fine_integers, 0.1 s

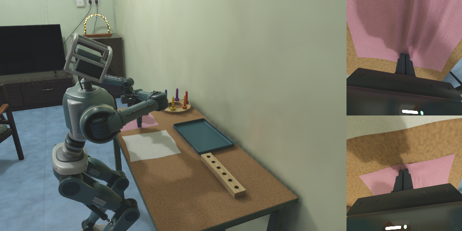R 315 131 813, 0 1 -100, -100 0 0, 2. L 310 355 813, 0 0 -100, -100 0 0, 2. Base. Camera -61 -1359 1613, 34 84 -43, 93 -37 1
31499,13090,81319,-22175,22168,102,176,31018,35491,81310,-22218,22163,4,151,0,0,0

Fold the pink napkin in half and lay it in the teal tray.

31599,13086,81019,-22183,22187,85,0,31028,35593,81010,-22262,22180,29,0,-15,-12,-1
